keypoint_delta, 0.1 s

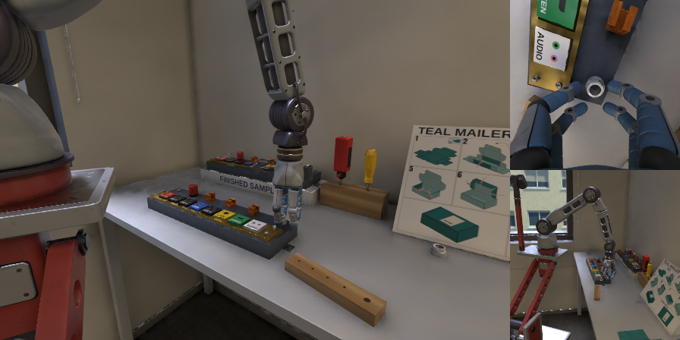R 79 272 566, 0 100 0, 30 0 96, 36, tips 18 -26 147, 18 26 147, -18 20 145, -18 -20 146. Camera 324, 0 25 97, 100 1 0

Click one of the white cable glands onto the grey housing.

R500500500501500504499500496t500500500i500499500m500505501r500495501
